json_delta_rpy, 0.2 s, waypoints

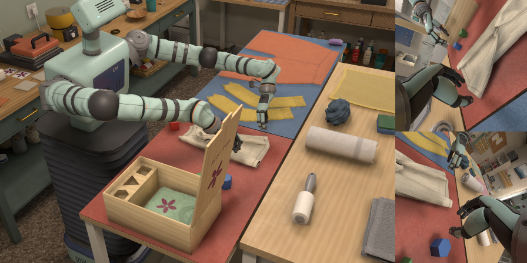R 620 -43 113, 13 -7 -99, 67 74 3, 32, tips 13 17 105, 18 62 105, 3 62 105. L 655 216 71, 21 -4 -98, -9 99 -6, 34, tips 12 -16 105, 18 -63 105, 3 -63 106. Base. Camera 1076 -1083 1004, -39 71 -58, 89 46 -3

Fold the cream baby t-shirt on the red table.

{"right": {"position": {"x": 0.0, "y": 0.0, "z": -0.2}, "thumb": {"thumb_x": -0.1, "thumb_y": -0.2, "thumb_z": -0.1}, "index": {"index_x": 0.0, "index_y": -0.2, "index_z": 0.0}, "middle": {"middle_x": -0.1, "middle_y": 0.6, "middle_z": 0.2}}, "left": {"position": {"x": 0.5, "y": -1.3, "z": -2.9}, "rotation": {"roll": 0.0, "pitch": 0.6, "yaw": 1.0}, "thumb": {"thumb_x": 0.1, "thumb_y": 0.3, "thumb_z": 0.0}, "index": {"index_x": 0.0, "index_y": 0.3, "index_z": 0.8}, "middle": {"middle_x": 0.1, "middle_y": 0.6, "middle_z": 0.2}}}
